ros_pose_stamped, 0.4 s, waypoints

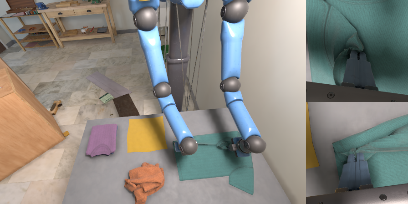R 474 -73 828, -43 0 -90, 0 100 0, 3. L 513 213 824, -34 0 -94, 94 -1 -34, 2. Base. Camera 847 -215 1643, -68 0 -73, 7 100 -6
right_pose: {position: {x: 0.4735, y: -0.0732, z: 0.8279}, orientation: {x: -0.001, y: -0.976, z: 0.000, w: 0.219}}
right_gripper: {position: 0.0033}
left_pose: {position: {x: 0.5134, y: 0.2125, z: 0.8236}, orientation: {x: -0.699, y: -0.694, z: 0.123, w: 0.125}}
left_gripper: {position: 0.0024}
base: {forward: 0.0000, left: 0.0000, turn_left: 0.000}

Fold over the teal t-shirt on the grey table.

right_pose: {position: {x: 0.4721, y: -0.0738, z: 0.8277}, orientation: {x: -0.001, y: -0.976, z: 0.000, w: 0.216}}
right_gripper: {position: 0.0051}
left_pose: {position: {x: 0.5127, y: 0.2129, z: 0.8240}, orientation: {x: -0.699, y: -0.694, z: 0.124, w: 0.122}}
left_gripper: {position: 0.0046}
base: {forward: 0.0000, left: 0.0001, turn_left: 0.000}
